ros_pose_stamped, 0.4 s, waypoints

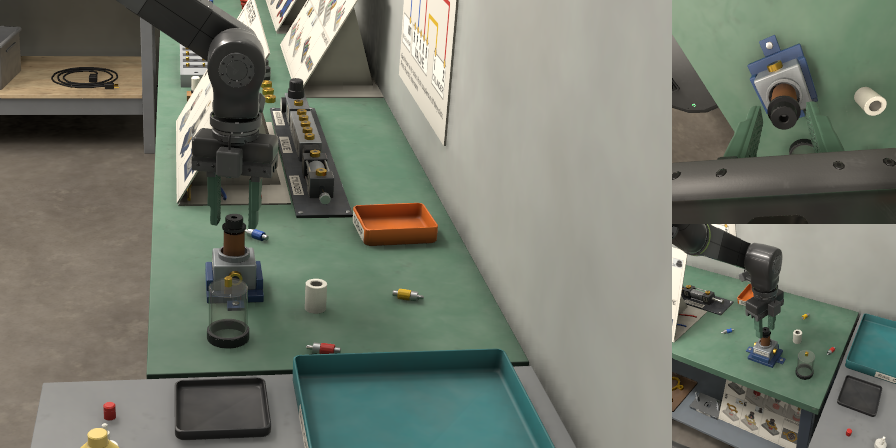R 528 -106 113, -1 0 -100, 95 -32 -1, 43. Base. Camera 395 -1542 752, 17 90 -41, 98 -17 4
pose: {position: {x: 0.5284, y: -0.1056, z: 0.1128}, orientation: {x: -0.811, y: -0.585, z: 0.003, w: 0.002}}
gripper: {position: 0.0431}
base: {forward: 0.0000, left: 0.0000, turn_left: 0.000}

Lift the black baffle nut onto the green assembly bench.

pose: {position: {x: 0.5283, y: -0.1053, z: 0.1149}, orientation: {x: -0.985, y: -0.175, z: 0.001, w: 0.002}}
